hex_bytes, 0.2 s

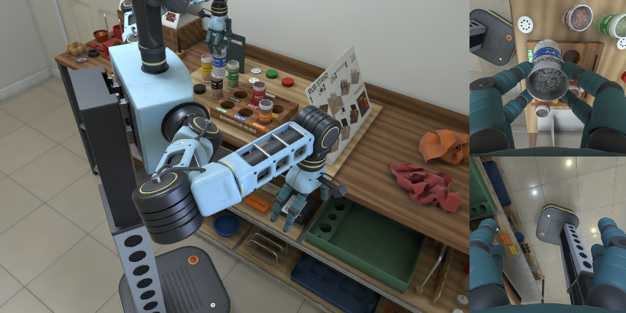R 160 652 556, 0 100 0, -73 0 -69, 112, tips 19 -66 131, 19 66 131, -19 66 131, -19 -66 131. L -44 672 1352, 0 100 1, 56 0 83, 31, tips 19 23 130, 19 -24 131, -19 -23 131, -19 22 131. Base. Camera 966, 1 67 74, 100 -2 0

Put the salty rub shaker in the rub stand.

8008008008008008000008008008008008008008008008008008008007077E088E800800800DB2800800800800800800800800800800800800800800800
